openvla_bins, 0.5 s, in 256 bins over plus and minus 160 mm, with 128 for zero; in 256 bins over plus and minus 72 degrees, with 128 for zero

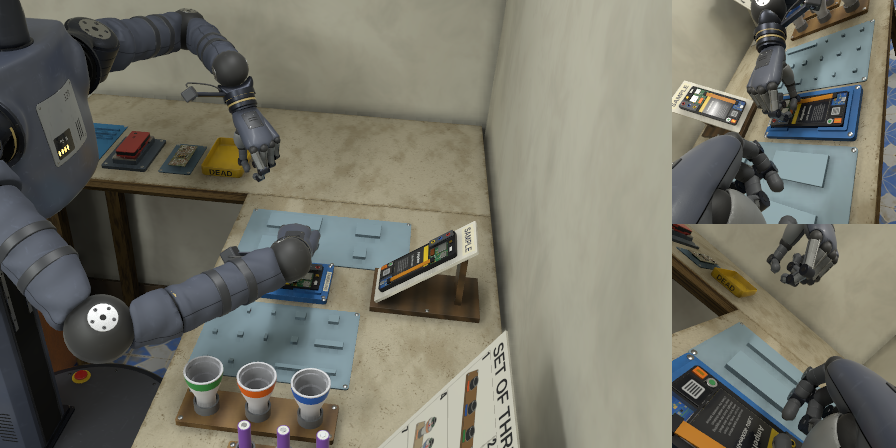R -87 75 1357, 0 54 84, 5 -84 54, 5, tips 17 33 106, 18 61 108, 6 44 74, -10 39 65, -22 40 58. L -172 -97 1453, -3 84 55, -57 -46 68, 12, tips 17 -28 106, 17 -66 108, 6 -43 74, -10 -40 66, -21 -39 60. Base. Camera 1644, 3 -83 -55

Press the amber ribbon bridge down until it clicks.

129 131 128 128 133 131 11 128 128 128 128 128 128 128 128 128 128 129 128 128 128 128 128 128 128 128 128 128 33 128 128 128 128 128 128 128 128 128 128 128 128 128 128 128 128 128 128
